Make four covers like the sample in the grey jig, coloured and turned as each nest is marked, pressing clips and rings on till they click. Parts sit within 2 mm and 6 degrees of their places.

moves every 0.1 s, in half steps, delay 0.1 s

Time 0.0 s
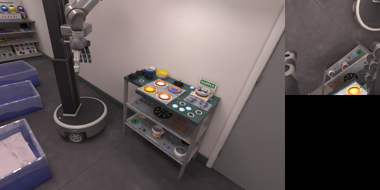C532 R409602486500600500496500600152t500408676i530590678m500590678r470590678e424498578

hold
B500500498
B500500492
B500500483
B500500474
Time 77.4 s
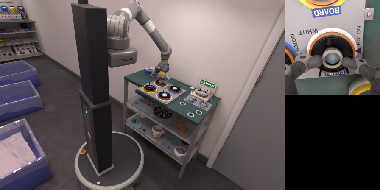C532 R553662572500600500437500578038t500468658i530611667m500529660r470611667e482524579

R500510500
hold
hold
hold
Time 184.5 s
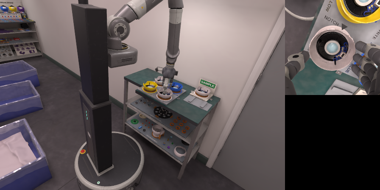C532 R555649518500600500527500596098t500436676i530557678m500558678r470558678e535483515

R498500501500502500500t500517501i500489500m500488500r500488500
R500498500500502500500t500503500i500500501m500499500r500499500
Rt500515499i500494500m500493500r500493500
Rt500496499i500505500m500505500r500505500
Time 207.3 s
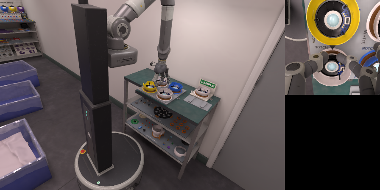C532 R543647528500600500581500558016t500479676i530597676m500519678r470597675e527481527

R531506474500588500500e501512516
R529506475500590500500e498516523
R528506473500590500500e496518528
R529506475500588500500e496520531
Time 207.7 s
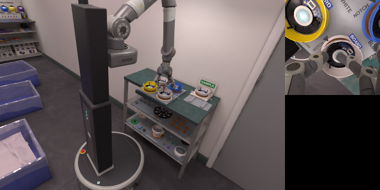C532 R548649523500600500600500501016t500479676i530597676m500519678r470597675e526483531

R527504479500580500500e496520528
R523504481499568498500e498518523
R518504487499548498500e499514514
R509502492500528500500e501508509
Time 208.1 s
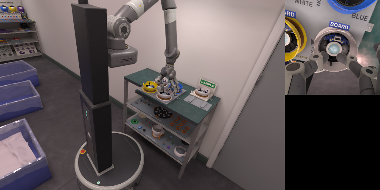C532 R554650518500600500582500443016t500479676i530597676m500519678r470597675e526488537

R504500495500512500500e500504504
hold
hold
R500500500500500500500
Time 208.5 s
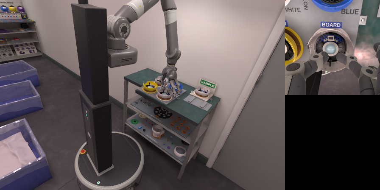C532 R556650517500600500574500432016t500479676i530597676m500519678r470597675e526489538

hold
R500502500
R498512501
R498524504
R499528503
R498524501
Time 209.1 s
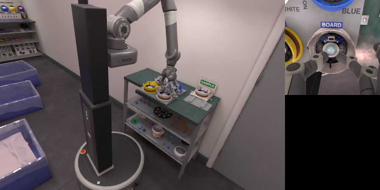C532 R555653517500600500574500432016t500479676i530597676m500519678r470597675e528491538

R499520498
R500514500
R501514502
R500514500
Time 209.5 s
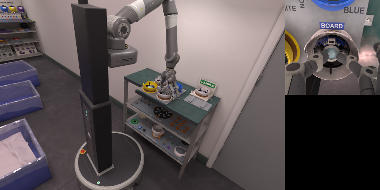C532 R555658517500600500574500432016t500479676i530597676m500519678r470597675e531495538

R500514500
R500520500m500499501
R500524500m500499502
R500526500t500499501m500498503
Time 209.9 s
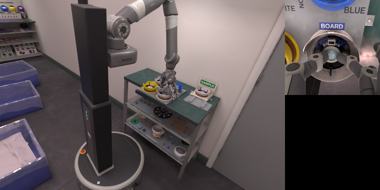C532 R555658517500600501573501432016t500480675i530597676m500519677r470597675e532496537

hold
Rt500499502
R498516501
R498508501
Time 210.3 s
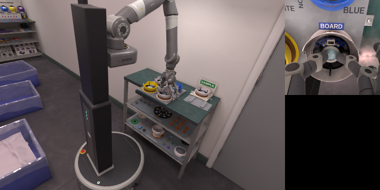C532 R556658517500600501573500432015t500478676i530597676m500517679r470597675e532495537

R498500501t500501500m500502499
R497494502t500502499m500504498
R498492501m500504497
Rt500501499m500501499
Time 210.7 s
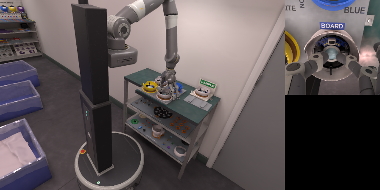C532 R555657517500600500574500432016t500480676i530597676m500520677r470597675e531494538

Rm500499501
Rt500499500
R500498500
R502486503
R506472506
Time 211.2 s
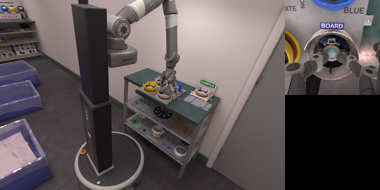C532 R555656517500600500574500432016t500480676i530597676m500519678r470597675e530494538

R516462518
R528462534498498501500
R547472553
R561486568
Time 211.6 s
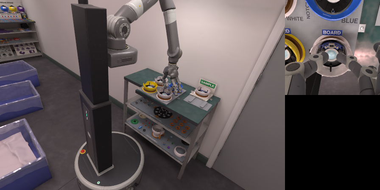C532 R560648523500600500574500433016t500479676i530597676m500519678r470597675e524490542

R570500576499498498500
R572506578
R563508572500498500500
R552510557
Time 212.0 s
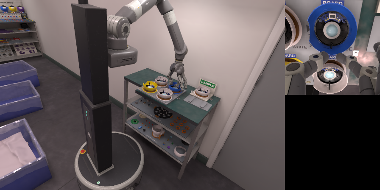C532 R575648540500600499575500434016t500479676i530597676m500519678r470597675e519498552

R536508539502498499500
R521506522
R509502511
hold
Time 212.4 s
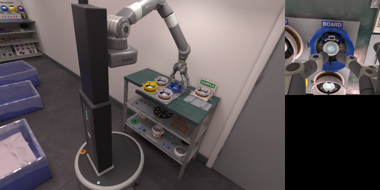C532 R582650547500600499576500435016t500479676i530597676m500519678r470597675e519505556

hold
hold
R499514498
R499526498
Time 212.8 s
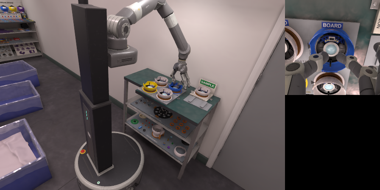C532 R582650548500600500576500434016t500479676i530597676m500519678r470597675e519505556

R499530498
R499526498
R499522498
R500516500502500499500e502512503
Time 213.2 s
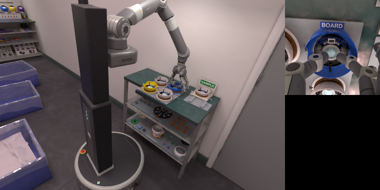C532 R582656547500600500576500434016t500479676i530597676m500519678r470597675e522509556

R500514500e500510504
R500514500e504510502
R500516500e506512501
R500522500t500500501e506514501
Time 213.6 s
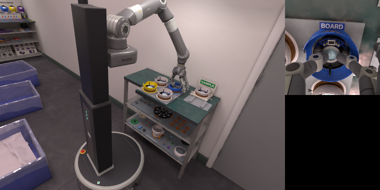C532 R582658547500600500576500434016t500479675i530597676m500519678r470597675e522511557

R500524500m500500501e506516501
R500526500t500500502m500500502e506516501
R500528500t500500503m500500503
R500526500
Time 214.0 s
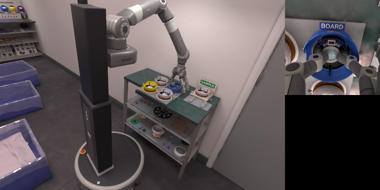C532 R582658547500600501576501435016t500479676i530597676m500518678r470597675e523511556

R498518501
R498510501
R500502500
R500496500t500499497m500501497
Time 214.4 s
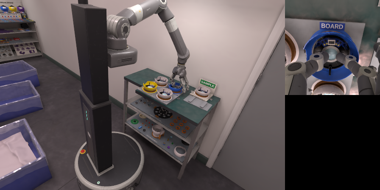C532 R582658547500600501576501434014t500480678i530597676m500518680r470597675e522510556

R500494500t500499496m500504497
Rt500499497m500501498
Rt500499500
Rt500500501m500499501
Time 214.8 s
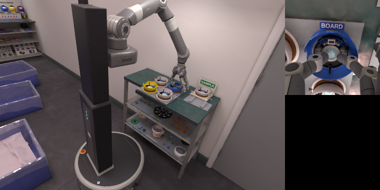C532 R582657547500600500576500434017t500479675i530597676m500519677r470597675e522510556

R499498498
R500484488
R501468476
R504456453
R508450429
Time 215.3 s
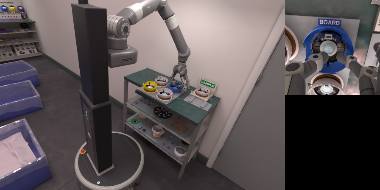C532 R582651542500600500576500434016t500479675i530597676m500519678r470597675e522504553

R510448405
R510452390
R509454384
R509456384
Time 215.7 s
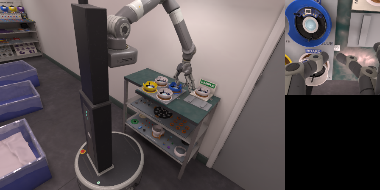C532 R585640519501600501576500435016t500479675i530597676m500519678r470597675e527493540

R510458383e522470444
R510460383
R510462386498500501500
R510462383
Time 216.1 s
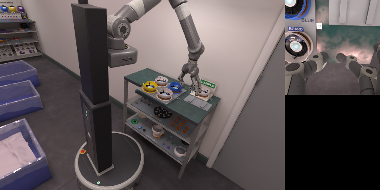C532 R587632496500600500576500435016t500479675i530597676m500519678r470597675e531488530

R509464384
R510468386
R510470402
R508474422
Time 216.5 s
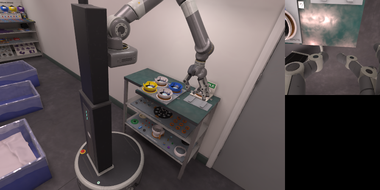C532 R589624471500600500576500435016t500479675i530597676m500519678r470597675e535483516

R502482447
R502490468
R503496486
hold
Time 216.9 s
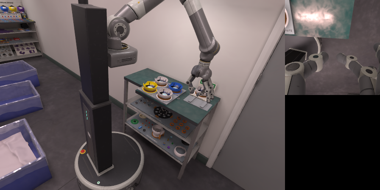C532 R589620460500600500576500435016t500479675i530597676m500519678r470597675e537482508

hold
R498500501
hold
hold
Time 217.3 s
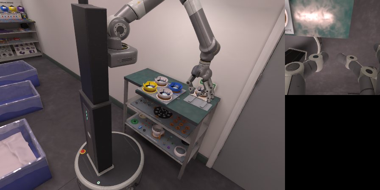C532 R589620460500600500576500435016t500479675i530597676m500519678r470597675e537482508

Rt500468501i500459504m500527501r500459505
R500500500t500465502i500466504m500539501r500466504
Rt500457500i500484500m500537501r500484500
Rt500466499i500510498m500529501r500509498
Rt500464498i500520498m500531498r500520498
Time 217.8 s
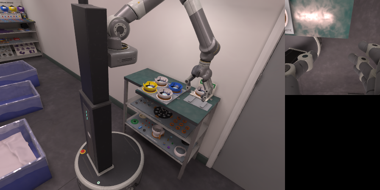C532 R590620460500600500576500435080t500448678i530565680m500552680r470565680e537482508

Rt500470499i500519500m500531498r500519500
Ri500512500r500512500
Ri500506500r500506500
Rt500498500
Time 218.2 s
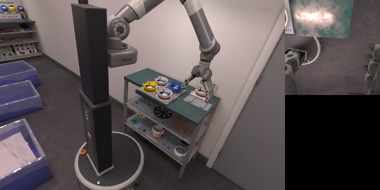C532 R590620460500600500576500435152t500410677i530589679m500589678r470589678e537482508

Rt500499499
hold
hold
hold
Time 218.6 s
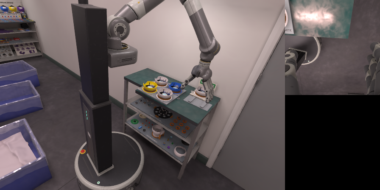C532 R590620460500600500576500435152t500408676i530590679m500591678r470590678e537482508

hold
hold
hold
hold
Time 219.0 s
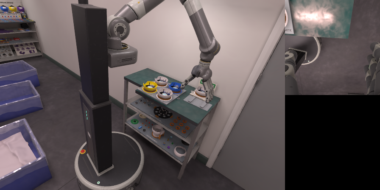C532 R590620460500600500576500435152t500408676i530590679m500591678r470590678e537482508

hold
hold
hold
hold
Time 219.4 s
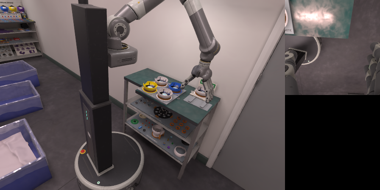C532 R590620460500600500576500435152t500407676i530590679m500591678r470590678e537482508

done
